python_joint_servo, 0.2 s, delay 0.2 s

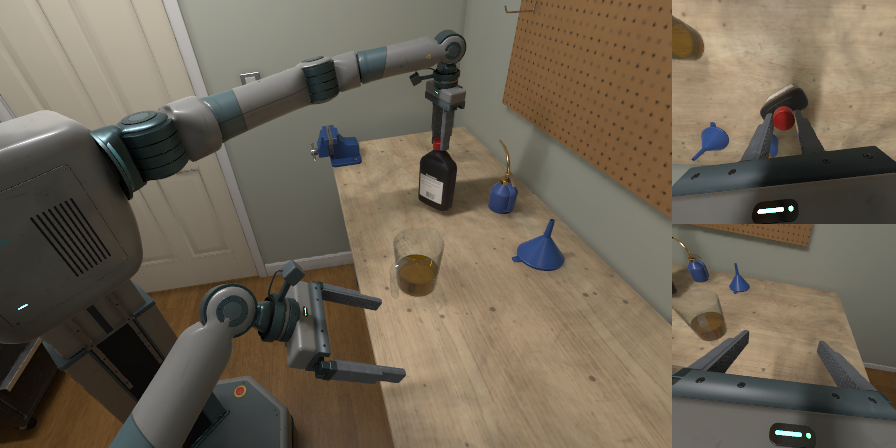R joints 57 0 -75 108 -163 72 49, 568 281 205, 57 62 -53, 74 -68 0, 128. L joints 90 87 -81 47 -96 96 -164, 367 910 238, 0 0 -100, -82 57 0, 38. Torso joints 846. Camera 760 -1 718, -54 57 -62, 78 62 -11
right.servo_j([0.991, -0.008, -1.315, 1.882, -2.844, 1.262, 0.852])
right.gripper.move(0.128)
left.servo_j([1.570, 1.514, -1.415, 0.826, -1.679, 1.680, -2.867])
left.gripper.move(0.038)
torso.move(0.846)

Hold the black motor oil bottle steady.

left.servo_j([1.520, 1.521, -1.435, 0.825, -1.635, 1.626, -2.871])
left.gripper.move(0.029)
